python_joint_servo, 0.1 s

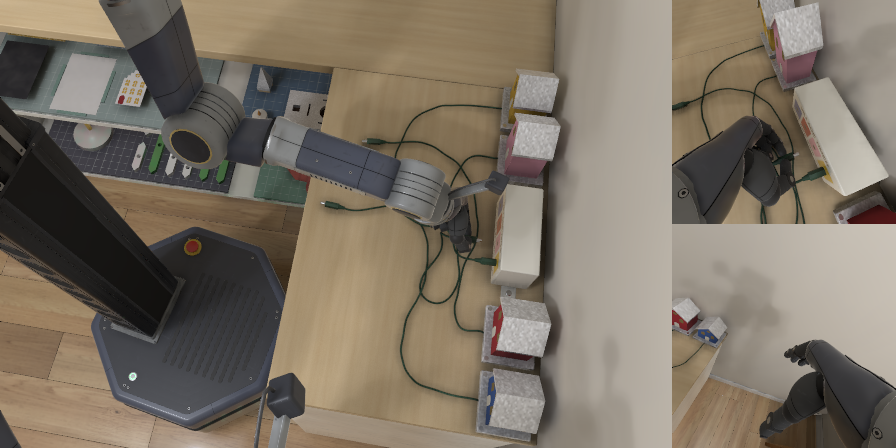R joints 43 50 -41 101 32 -98 14, 541 -271 332, 0 0 -100, 100 0 0, 96, tips 15 -12 123, 21 106 124, 4 106 125, -13 107 122, -28 104 102. L joints -31 28 37 60 -35 -66 118, 583 179 31, 49 -31 -81, 15 -89 43, 1, tips 18 -34 106, 19 -56 108, 7 -45 65, -10 -43 57, -21 -41 52. Torso joints 728. Base. Camera 521 -224 971, -15 36 -92, 94 33 -3
right.servo_j([0.745, 0.873, -0.716, 1.755, 0.558, -1.706, 0.253])
right.gripper.move(0.096)
right.move_thumb(0.015, -0.012, 0.123)
right.move_index(0.021, 0.106, 0.124)
right.move_middle(0.004, 0.106, 0.125)
right.move_ring(-0.013, 0.107, 0.122)
right.move_little(-0.028, 0.104, 0.102)
left.servo_j([-0.549, 0.492, 0.639, 1.053, -0.603, -1.158, 2.055])
left.gripper.move(0.001)
left.move_thumb(0.018, -0.034, 0.106)
left.move_index(0.019, -0.056, 0.108)
left.move_middle(0.007, -0.045, 0.065)
left.move_ring(-0.010, -0.043, 0.057)
left.move_little(-0.021, -0.041, 0.052)
torso.move(0.728)
base.move(0.000, 0.000, 0.000)

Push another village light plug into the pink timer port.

left.servo_j([-0.540, 0.502, 0.638, 1.039, -0.607, -1.154, 2.052])
left.gripper.move(0.000)
left.move_thumb(0.018, -0.037, 0.105)
left.move_index(0.019, -0.051, 0.106)
